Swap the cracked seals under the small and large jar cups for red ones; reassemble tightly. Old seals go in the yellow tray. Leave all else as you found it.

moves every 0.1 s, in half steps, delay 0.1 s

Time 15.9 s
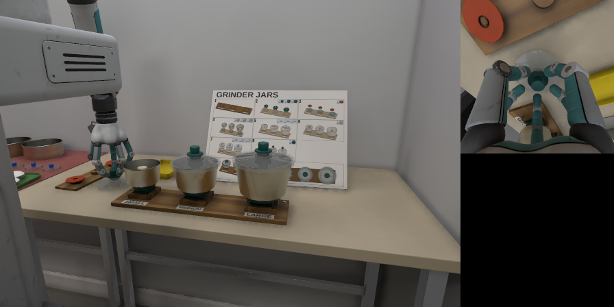C516 R411570468500600500600500492044t500469646i529491645m517524646r483524646l471491646e419418420

R524420477500544500500t500499501i502500501m501502501r499502501l498500501
R541432464500562500500i501500501l499500501
R557450452500574500500
R565464442500582500500
R570472436498586499500
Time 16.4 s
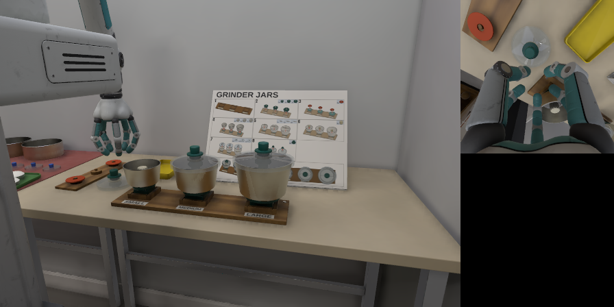C516 R422554458499600501578501437047t500468647i531490647m518525646r482526646l469490647e427402409

R573474436498586499500
R571474435500584500500
R567476439500578500500
R552482453498560499500
R533488470498540499500
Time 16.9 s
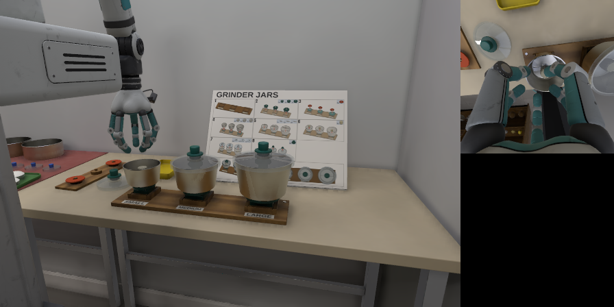C516 R440548443499600501516501401048t500468647i531490647m518526646r482526646l469490647e437393400

R515494486498520499500
R506496494
hold
hold
R501508498t500502500i498500500m499499500r500499500l502500500
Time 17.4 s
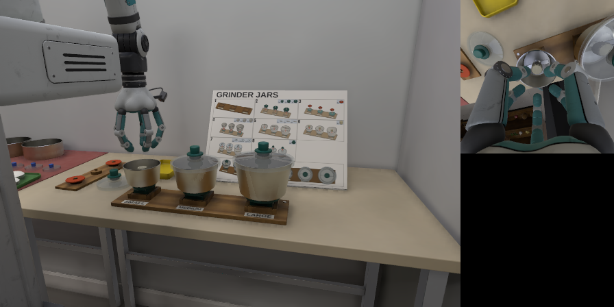C516 R442547441500600500507500400048t500468647i531490647m518526646r482526646l469490647e438392399

R501518498t500506500i495501500m497496500r502496500l505501500
R501524498
R501524498t500506500i495502500m497496500r503496500l505502500
R499524497t500504500i495502500m498496500r503496500l505502500
R499526497t500503499i497501499m498497499r502498499l504501499
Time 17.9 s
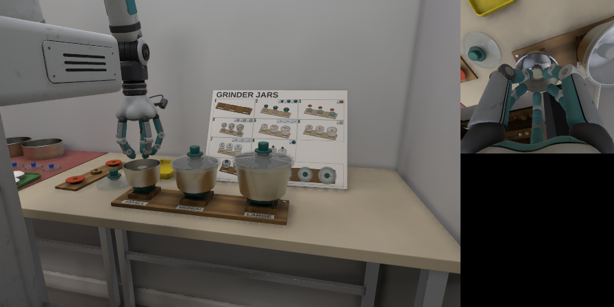C516 R442554441500600499507500400035t500475647i525492647m515521647r484521647l475492647e438397404

R501526498t500510495i487504494m492488494r508489494l514505493
R504526497t500501500i499500500m499499500r501499500l501500500
R503524499t500498501
R502520497
R500518496
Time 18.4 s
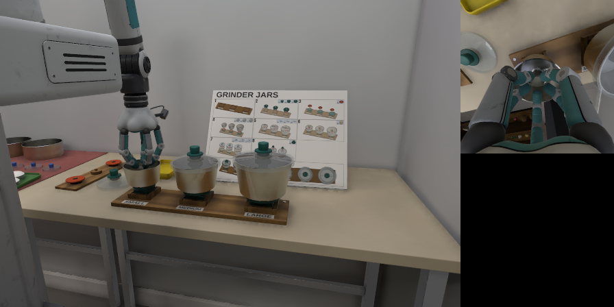C516 R442561441500600500507500400029t500477646i522493646m513518646r487518646l479493646e439402409

R501514498
R501506498
Rl499500500
hold
Rr499501501
R501502498t500501501i500500501m500499501r500500501l500500501
Rt500505500i497501500m498497500r502497500l503501500
R502502497i496501500m497496500l504501500
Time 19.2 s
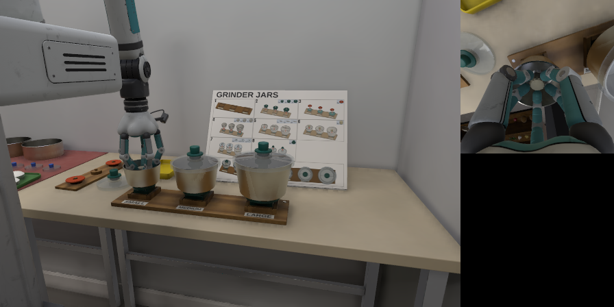C516 R442563441500600500507500400030t500477647i521493646m513518647r487518647l479493646e439403410

Rt500506500i496501500m497495500r503496500l504501500
R502500497502494501500t500501499i499500499m499498499r501499499l501500499
R501500498500468500500t500511494i486505492m491487491r509488492l515505491
R501500498500440500500t500520487i473509481m483477480r517477481l527509481
R501500498500416500500t500527482i466511473m479471472r521472473l534512473
